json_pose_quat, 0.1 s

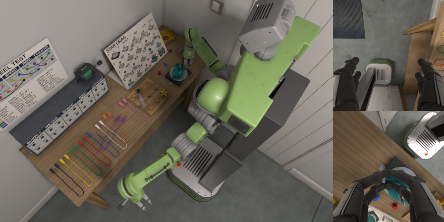R 451 -269 82, 1 0 -100, -64 77 0, 0, tips 18 -7 143, 18 5 142, -18 14 146, -18 -14 146. L 151 567 152, 1 -1 -100, 100 0 1, 126, tips 18 74 147, 18 -74 147, -18 -74 147, -18 74 147. Base. Camera -26 639 1309, 26 -39 -88, -79 -62 4
{"right": {"position": [0.451, -0.269, 0.082], "rotation": [0.005, -0.342, 0.940, 0.000], "gripper": 0.000, "thumb": [0.018, -0.007, 0.143], "index": [0.018, 0.005, 0.142], "middle": [-0.018, 0.014, 0.146], "ring": [-0.018, -0.014, 0.146]}, "left": {"position": [0.151, 0.567, 0.152], "rotation": [0.005, 0.707, 0.708, 0.001], "gripper": 0.126, "thumb": [0.018, 0.074, 0.147], "index": [0.018, -0.074, 0.147], "middle": [-0.018, -0.074, 0.147], "ring": [-0.018, 0.074, 0.147]}, "base": [0.000, 0.000, 0.000]}

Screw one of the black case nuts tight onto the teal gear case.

{"right": {"position": [0.448, -0.266, 0.083], "rotation": [0.000, -0.225, 0.974, 0.004], "thumb": [0.018, -0.008, 0.143], "index": [0.018, 0.004, 0.141], "middle": [-0.018, 0.004, 0.142], "ring": [-0.018, -0.003, 0.141]}, "left": {"position": [0.150, 0.567, 0.152]}}
